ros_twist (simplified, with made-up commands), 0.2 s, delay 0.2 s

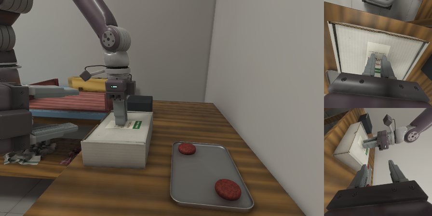R 472 -92 172, 48 87 -14, 7 12 99, 60. L 517 94 85, 4 0 -100, -4 100 0, 19. Base. Camera 667 -399 284, -5 95 -30, 100 7 4

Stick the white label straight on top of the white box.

right_twist: {linear: {x: 0.002, y: 0.000, z: -0.001}, angular: {x: 0.00, y: 0.00, z: 0.00}}
right_gripper: {position: 0.060}
left_twist: {linear: {x: -0.006, y: 0.002, z: 0.028}, angular: {x: 0.00, y: 0.00, z: 0.00}}
left_gripper: {position: 0.019}
cmd_vel: {linear: {x: 0.000, y: 0.000}, angular: {z: 0.00}}
